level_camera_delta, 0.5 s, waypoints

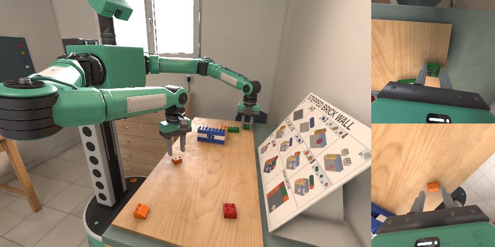R -38 346 586, 1 100 0, -85 1 -52, 44. L 334 378 899, 0 100 -1, 91 0 -42, 31. Base. Camera 406, 0 37 93, 100 1 0

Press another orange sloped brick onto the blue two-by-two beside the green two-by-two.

R500500500 L495479497500499500490 B500500500
